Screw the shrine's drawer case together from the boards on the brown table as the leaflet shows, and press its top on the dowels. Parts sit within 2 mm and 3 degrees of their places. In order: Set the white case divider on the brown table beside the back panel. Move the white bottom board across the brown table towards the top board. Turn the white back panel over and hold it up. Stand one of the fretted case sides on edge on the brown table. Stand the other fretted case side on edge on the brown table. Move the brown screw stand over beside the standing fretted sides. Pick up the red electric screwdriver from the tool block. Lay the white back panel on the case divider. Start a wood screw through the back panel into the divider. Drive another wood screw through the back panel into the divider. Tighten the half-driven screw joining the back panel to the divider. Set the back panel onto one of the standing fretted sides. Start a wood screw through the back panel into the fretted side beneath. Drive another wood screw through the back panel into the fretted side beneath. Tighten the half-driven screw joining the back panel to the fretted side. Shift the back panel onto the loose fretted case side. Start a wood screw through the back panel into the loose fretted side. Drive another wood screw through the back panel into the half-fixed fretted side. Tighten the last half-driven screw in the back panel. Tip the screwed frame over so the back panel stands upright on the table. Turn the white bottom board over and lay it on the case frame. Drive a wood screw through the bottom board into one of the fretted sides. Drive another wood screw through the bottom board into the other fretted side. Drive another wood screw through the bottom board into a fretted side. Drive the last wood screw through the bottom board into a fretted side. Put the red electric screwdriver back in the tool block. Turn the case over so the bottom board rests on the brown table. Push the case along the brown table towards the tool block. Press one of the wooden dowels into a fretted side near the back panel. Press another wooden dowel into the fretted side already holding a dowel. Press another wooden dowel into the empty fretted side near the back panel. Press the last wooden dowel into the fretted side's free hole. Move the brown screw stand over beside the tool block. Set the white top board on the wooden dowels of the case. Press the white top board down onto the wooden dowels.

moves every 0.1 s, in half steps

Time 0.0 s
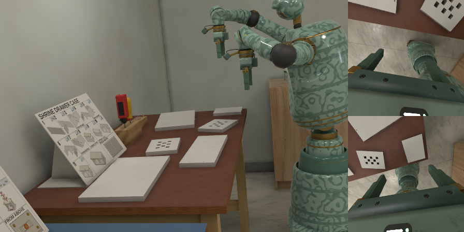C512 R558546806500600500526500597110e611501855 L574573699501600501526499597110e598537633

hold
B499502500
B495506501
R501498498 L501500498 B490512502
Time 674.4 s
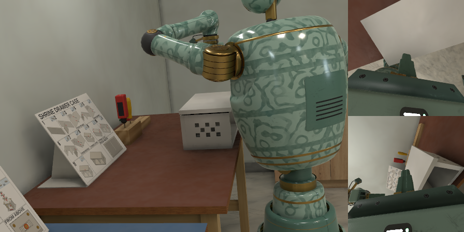C512 R570560728405525519531583547000e690562695 L536556680500600501577499563000e479515636

R494386508560476451500e445444574 L472560421497590500500e450580463
R493386505557470451500e427446577 L473560424497586500500e457580461
R493384505557464451500 L473560424497584500500e462584458
R492382506556460450500 L478560434499572502500
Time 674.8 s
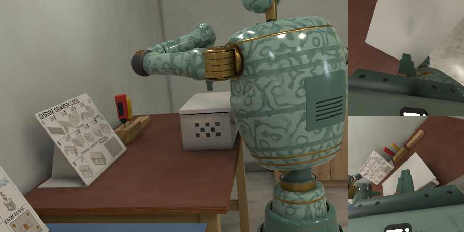C512 R569537730415550517540541582000e676550710 L530569664501600501600499505000e469532627

R488382508554456449500 L485556453499552502500
R471402515553450450500 L491542474499528502500
R445434527550446451500 L496524489497512500500
R429482534546442452500 L500510497
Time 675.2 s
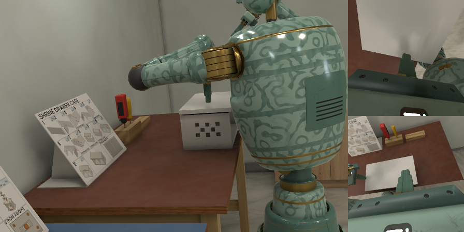C512 R563517733432573512512495599000e651528721 L528578657500600500598500479000e466542622

R426526534542440454500
R441568526536436454500
R463604516530432455500
R479626509526428457500e437554497
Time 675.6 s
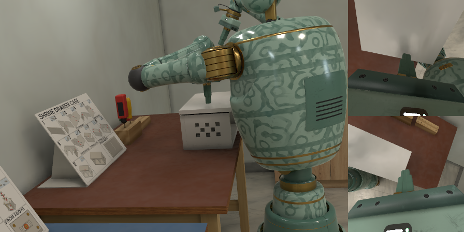C512 R550529739456589507460474588000e630525722 L527578657500600500598500479000e467542623

R486634507522428458500
R488632505515426460500
R486630504510424461500
R488622505506430465500e450540484
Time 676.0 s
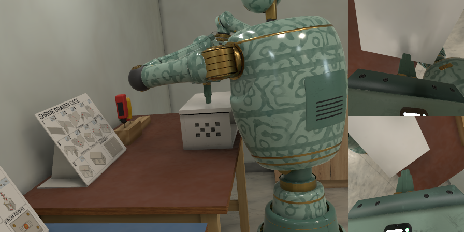C512 R547557740482598500414484548000e618537719 L528578657500600500598500479000e467542623

R492612504505444470500e459538483
R496586502504462480500e472536487
R497554500502482491500
R500526500
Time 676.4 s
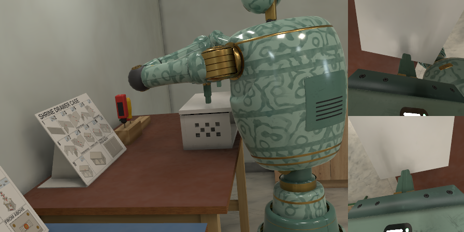C512 R545576741498600499402498520000e611544717 L527578657500600500598500479000e467542623

R500510500502500501500
hold
hold
R501498498
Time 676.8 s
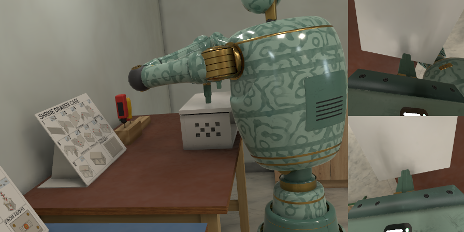C512 R545577741497600500402497520000e611545717 L527578657500600500598500479000e467542623

hold
R501500498 L501502498
R500508500 L501508498
R498516499 L500516500
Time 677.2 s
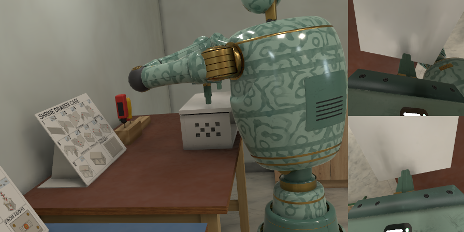C512 R545578741497600500402497520000e611546717 L528579657500600500598500479000e467543623

R498520499 L500518500
R498522499 L500518497
R500518500 L501516498
R500516497 L501516498e503522497
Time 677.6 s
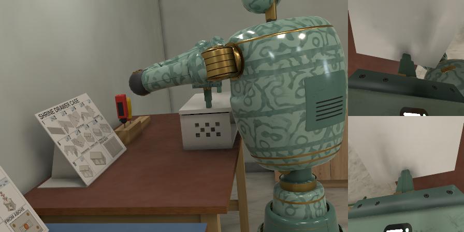C512 R545582741497600500402497520000e611549716 L528583657500600500598500479000e467546622

R501514498 L500512500
R501518498 L500512500
R501518498498500499500
hold
hold
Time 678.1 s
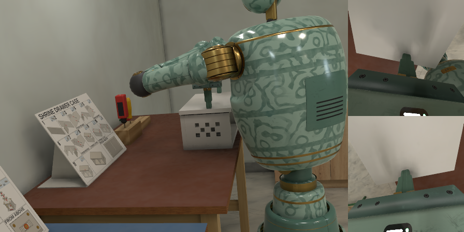C512 R545582741497600500402497520000e611549716 L528583657500600500598500479000e467548622

R501518498 L500512500
R501522498 L500516500
R501524498 L500518500
R501526498 L500520500
R500528497 L500524500
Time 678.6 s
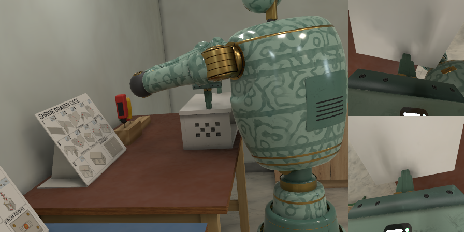C512 R545583741497600501402497520000e611549716 L528584657500600500598500479000e467548622

R500530497 L500524500
L500524500
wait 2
R501532498 L500526500
R500536497 L500528500
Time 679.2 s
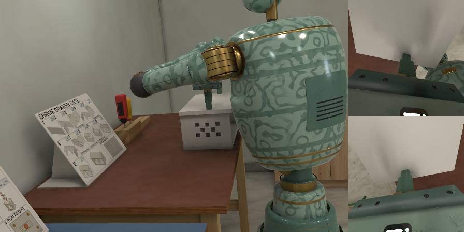C512 R545583741497600501402497520000e611550716 L528584657500600500598500479000e467549621

R500536497 L500528500
hold
hold
R500538497 L500528500
L500530500
R500540497
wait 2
R501528498 L500520500
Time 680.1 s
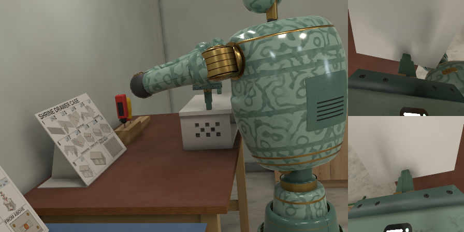C512 R545584741497600501402497520000e611550715 L528585657500600500598500479000e467549621

R501518498 L500510500
R501502498 L498496499
R497488500 L492484501
R482482503 L471482507e490494481
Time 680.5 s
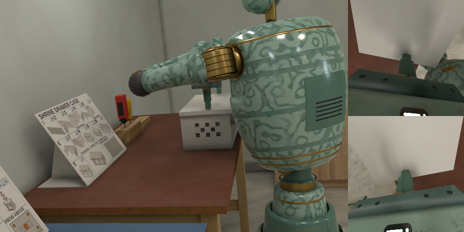C512 R544582742498600500402498520000e611549716 L526583658500600500598500479000e466547621

R461484506 L448492511e484506463
R441496510 L438506511e484516457
R436504511 L444512510e487518463
R457514508 L468518507e495520478
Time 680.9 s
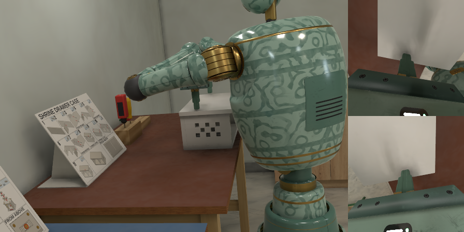C512 R533582743498600499402498520000e597543710 L514584660501600500598499479000e463549614

R482520503 L490520502e501520490
R497522500 L503520500e504520495
R500520503 L503524500
R499522502 L503526500
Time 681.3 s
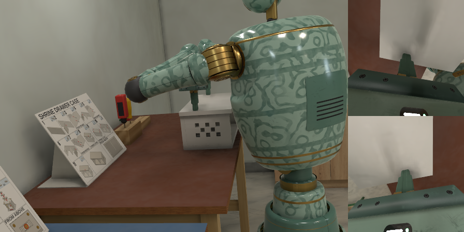C512 R532584744497600500402497520000e594543708 L514585660500600501598500479000e463551612

R499524502 L503528500
hold
hold
R499528502 L503530500
R499532502
R499536502 L503532500
R499538502
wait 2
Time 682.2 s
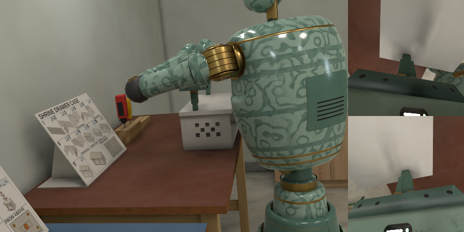C512 R532584744497600501402497520000e594543708 L514585660500600501598501479000e463551612

R499528502 L503522500
R500518503 L503512500
R500500503 L504498498
R504486501 L511484496
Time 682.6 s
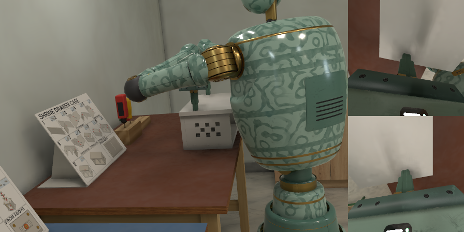C512 R532584744498600500402498520000e594543708 L514585660500600500598500479000e463550613

R524480497 L536482491
R549484489 L564488486e518488541
R574496484 L585498483e529494556
R588502483 L591502483e537492565
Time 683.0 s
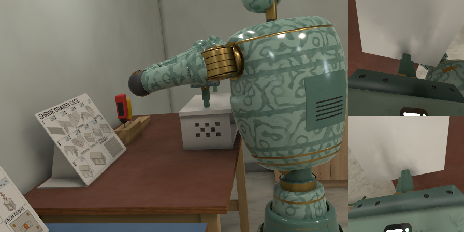C512 R543581742497600501402497520000e606547714 L528582657500600500598500479000e466547621

R593506480 L586506482e538492564
R588510480 L574508481e537498555
R560516485 L546516489
R531522492 L520522496
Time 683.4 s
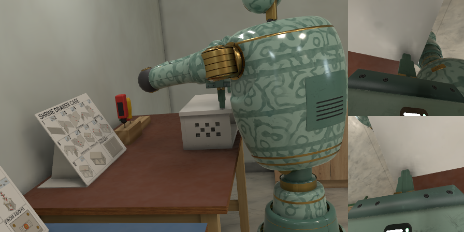C512 R558583738497600500402497520000e625551719 L541584655500600500598500479000e474546632

R508524496 L503522497
R501522498 L500524497
R501526498 L500526497
R501530498 L500528497
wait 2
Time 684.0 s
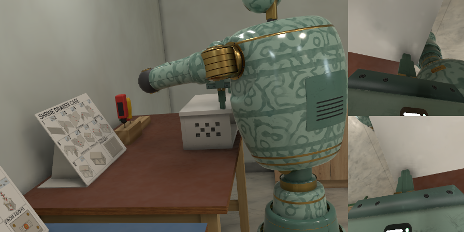C512 R558584738497600501402497520000e626553719 L541585655500600501598500479000e474547632

R503522500 L500522497
R503512500 L500512497
R503494500 L500494497
R503472500 L500472497500500500500e499476502
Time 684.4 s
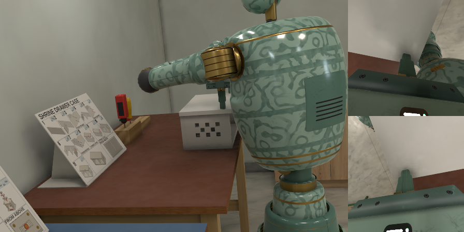C512 R558584738498600500402498520000e626552719 L541584654500600499598500479000e474546632

R504448501 L498450499e499458504
R505438504e505444510 L498440496e497448503
R510434516 L493434489e493438496
R517424533500500500540 L486428480500500500540e486430483
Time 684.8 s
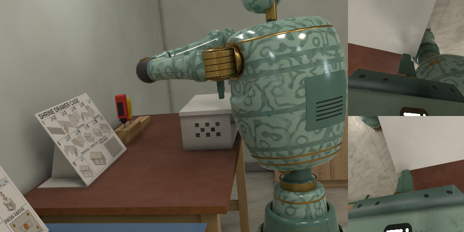C512 R560572740497600500402498520000e627541721 L540572653500600500598500479000e473535632

R525422548500500500540e507428504 L476422466500500500540
R529422559500500500540e504426501 L468418454499500502537e471410444
R531428563e497438497 L464422446e470412430
R531438563e490444494 L466432447e474406407
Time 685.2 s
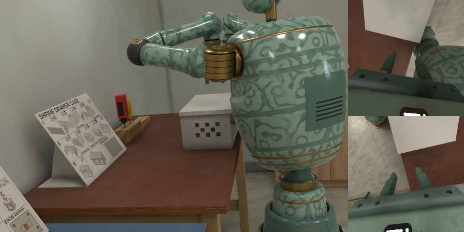C512 R565555752497600499402498520050e627527721 L534555645500600501598500479050e467517622

R524454549500500500500e490458494 L472450458e482404406
R515470531 L482468472e497414416
R508488515 L492486488e503448450
L497496497498498499500
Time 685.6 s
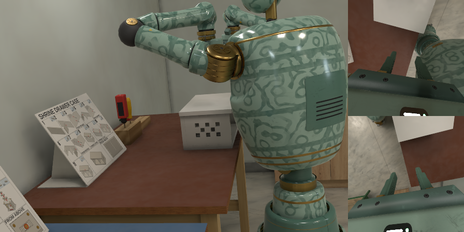C512 R569548759497600499402497520050e625520720 L530548639500600501598500479050e466501606

L500500500
hold
hold
hold
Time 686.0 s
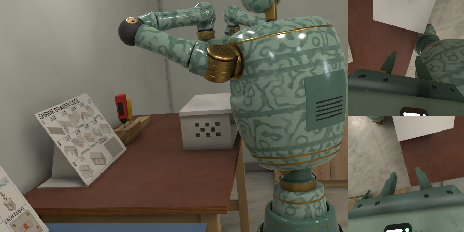C512 R569548759497600499402498520050e625520720 L530548639500600500598500480050e466500605

R500500500
hold
hold
hold
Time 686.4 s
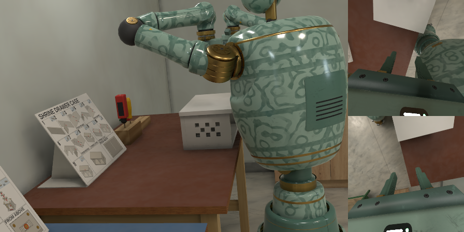C512 R569548759497600499402498520050e625520720 L530548639500600500598500480050e466500605

hold
hold
hold
hold
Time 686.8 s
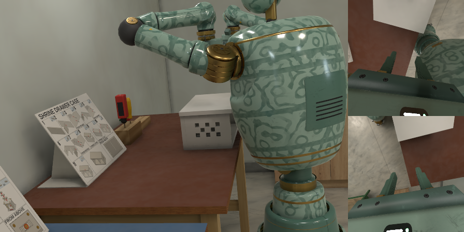C512 R569548759497600499402498520050e625520720 L530548639500600500598500480050e466500605

hold
hold
hold
hold
